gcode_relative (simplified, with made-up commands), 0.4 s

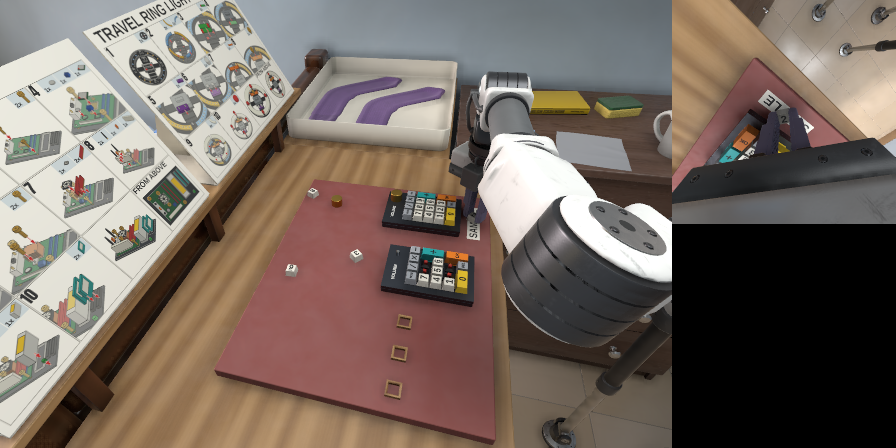R 541 -125 908, 0 1 -100, -83 56 1, 15. Camera 606 467 1387, 25 -70 -67, -96 -29 -6

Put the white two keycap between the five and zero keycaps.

G91 G1 X5.0 Y25.3 Z22.5 A0.0 B0.0 C22.9 S0.1
